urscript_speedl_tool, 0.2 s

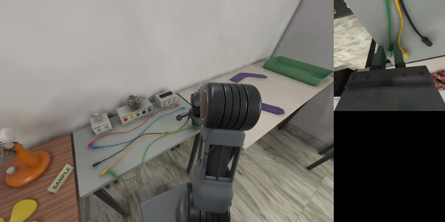R 171 562 487, 10 99 5, -35 -1 94, 22. Base. Camera 589, 0 68 73, 100 0 0

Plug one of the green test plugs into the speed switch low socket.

speedl(in_tool([-0.018, -0.003, 0.024, 0.00, 0.00, 0.00]), a=5)
rq_move(195)
set_base([0.000, 0.000, 0.00])
